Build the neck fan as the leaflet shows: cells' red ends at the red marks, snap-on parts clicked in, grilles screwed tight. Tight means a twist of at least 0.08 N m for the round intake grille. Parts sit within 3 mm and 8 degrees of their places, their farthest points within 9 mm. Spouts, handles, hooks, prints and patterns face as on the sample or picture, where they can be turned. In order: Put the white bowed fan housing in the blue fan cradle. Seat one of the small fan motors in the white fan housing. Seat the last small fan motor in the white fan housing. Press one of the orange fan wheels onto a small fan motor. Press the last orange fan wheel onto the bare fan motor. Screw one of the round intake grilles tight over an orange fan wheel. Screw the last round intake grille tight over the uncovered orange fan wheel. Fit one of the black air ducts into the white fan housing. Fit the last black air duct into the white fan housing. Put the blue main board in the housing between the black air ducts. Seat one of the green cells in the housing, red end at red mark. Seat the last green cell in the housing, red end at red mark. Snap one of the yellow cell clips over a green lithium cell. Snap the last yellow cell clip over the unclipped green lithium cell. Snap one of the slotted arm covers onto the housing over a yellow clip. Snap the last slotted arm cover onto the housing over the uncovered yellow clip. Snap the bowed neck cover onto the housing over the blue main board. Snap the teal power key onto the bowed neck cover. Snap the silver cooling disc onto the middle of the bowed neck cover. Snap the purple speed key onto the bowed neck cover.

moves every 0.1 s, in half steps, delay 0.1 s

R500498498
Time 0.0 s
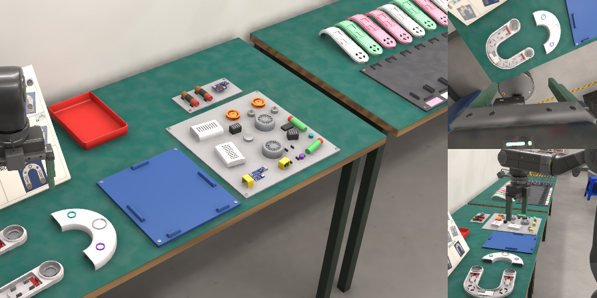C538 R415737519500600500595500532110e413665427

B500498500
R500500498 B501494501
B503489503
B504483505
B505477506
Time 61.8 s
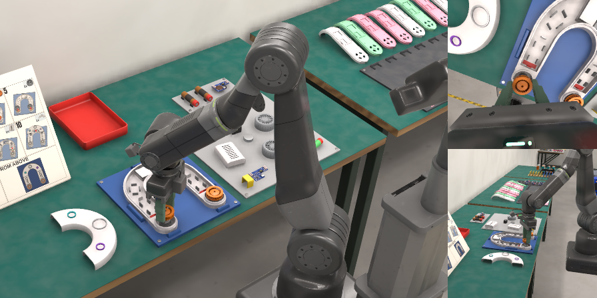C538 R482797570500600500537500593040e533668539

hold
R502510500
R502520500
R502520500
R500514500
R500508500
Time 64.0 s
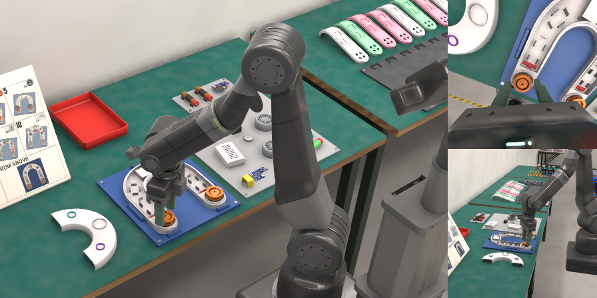C538 R483799570500600500537500593050e532669539

hold
R502500500500500500460
R502498500500500500460
R502498500500500500460
hold
R500500500500500500469
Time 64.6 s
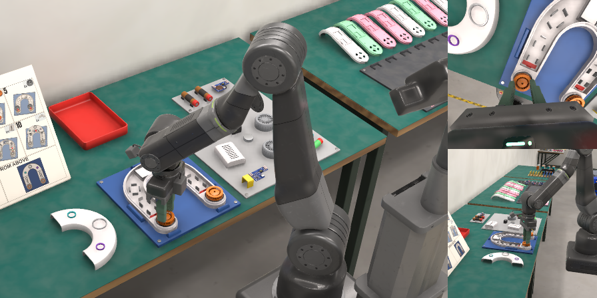C538 R483798570500600500537500593020e532668539

hold
hold
hold
hold
hold
R502504500
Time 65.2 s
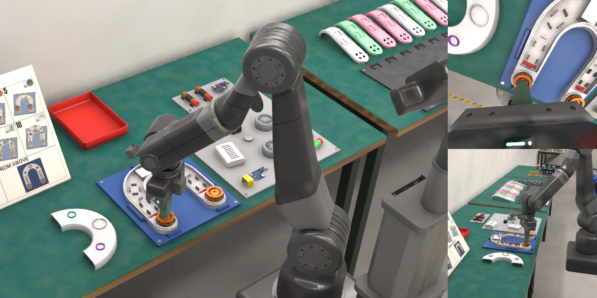C538 R482798570500600500537500593000e532668539

R502510500
R502514500
R502518500
R502524500
R500528500
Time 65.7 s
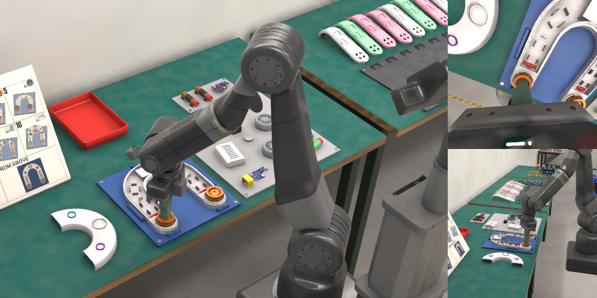C538 R483800570500600500537500593000e531669539

hold
hold
R500510500
R502496500
R502492500
hold
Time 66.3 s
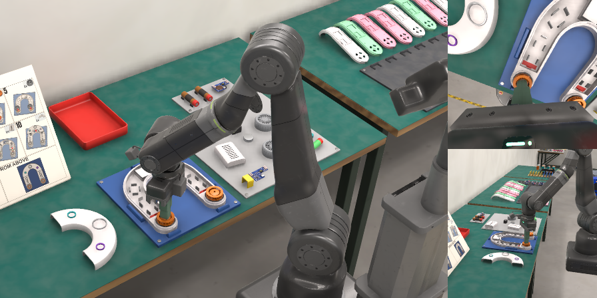C538 R483799570500600500537500593000e532669539

hold
hold
R511486513500500500540
R526474528500496500540
R553476556500488500540
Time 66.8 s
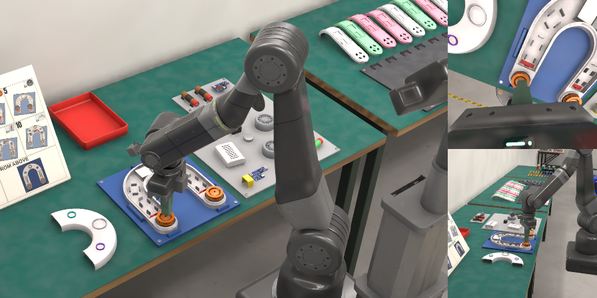C538 R484797572500600500536500593000e533668539

R575486580500480500540
R586494593500476500540
R588498595502474500534
R589500597502472500500
R591500597502472500500
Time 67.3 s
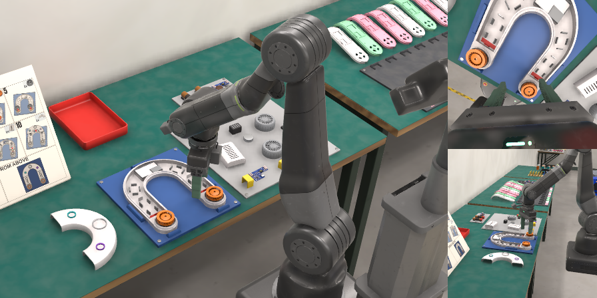C538 R504794594499600500517500599070e542666545

R591500597502474498500
R591500597502474498500
R589500597502472498500
R591500597502472498500
R591500597502472500500
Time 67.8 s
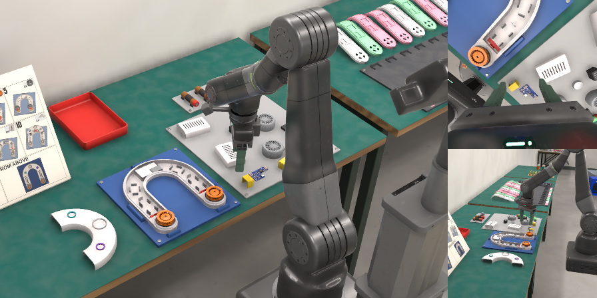C538 R528794620500600499492501600070e546668558

R588502595502474500500
R580506586502478498500
R566512573502482498500
R544516548
R526518528
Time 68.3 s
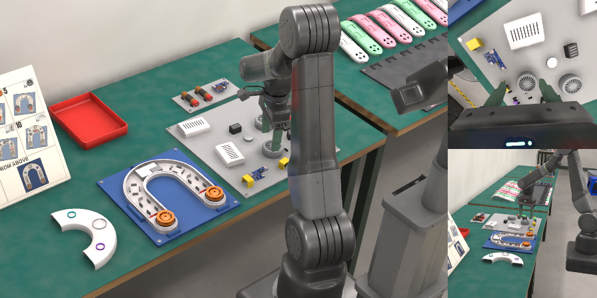C538 R549796643499600500472500596070e551673574

R511510511
hold
hold
R500500498
hold
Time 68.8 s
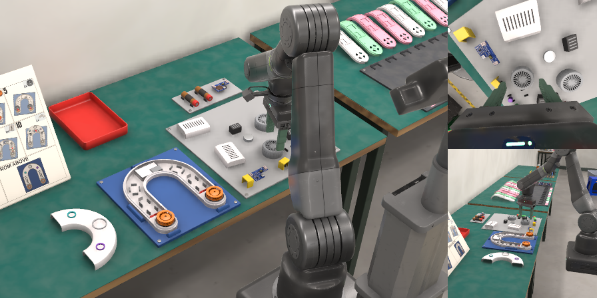C538 R551798645500600500472500596070e552675578

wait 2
R498500496
hold
R500498498
hold
R500508498
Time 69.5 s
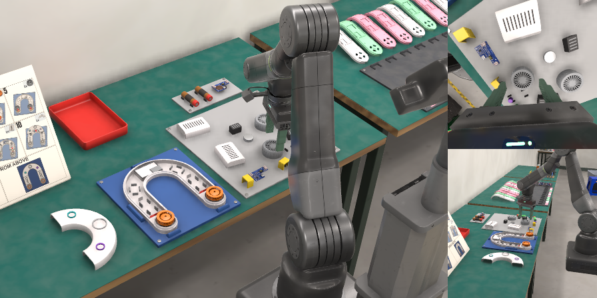C538 R551798645500600500472500596070e552675578

R498528498
R498540498
R500534498
R500520498
R500508498
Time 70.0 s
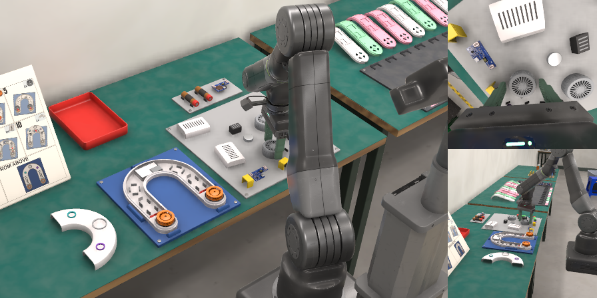C538 R551806645500600500472500596070e551678583

hold
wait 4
R500496498
hold
hold
hold
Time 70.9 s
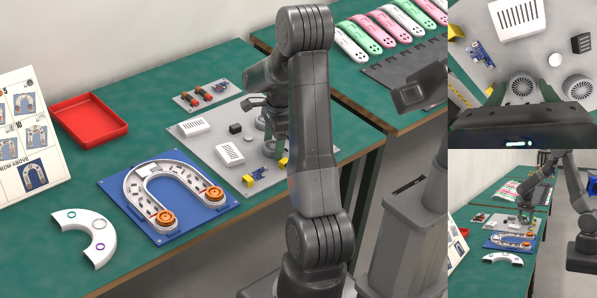C538 R551806645500600500472500596070e551678583

R500500498500498500481
hold
R500498498500500500500
hold
hold
hold
